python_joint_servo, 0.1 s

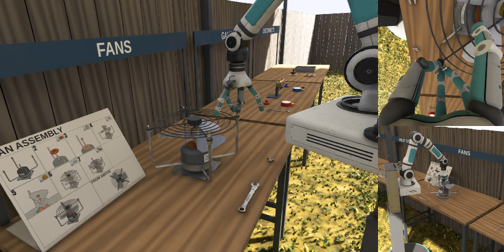R joints -13 12 125 0 44 36, 468 93 228, 0 0 -100, 92 -40 0, 10, tips 0 -12 145, 90 -30 145, 7 11 146, -8 11 146, -89 -29 145. Torso joints 791. Base. Camera -227 779 526, 78 -51 -35, -57 -82 -6
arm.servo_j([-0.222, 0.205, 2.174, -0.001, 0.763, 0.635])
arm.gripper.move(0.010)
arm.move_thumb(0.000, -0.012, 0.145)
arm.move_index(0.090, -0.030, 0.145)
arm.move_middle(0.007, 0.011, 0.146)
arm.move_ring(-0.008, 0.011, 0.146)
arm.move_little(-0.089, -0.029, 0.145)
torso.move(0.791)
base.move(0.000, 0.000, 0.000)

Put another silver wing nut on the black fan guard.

arm.servo_j([-0.222, 0.207, 2.178, -0.001, 0.756, 0.635])
arm.gripper.move(0.000)
arm.move_thumb(0.000, -0.008, 0.143)
arm.move_index(0.090, -0.030, 0.144)
arm.move_middle(0.005, 0.008, 0.145)
arm.move_ring(-0.005, 0.006, 0.143)
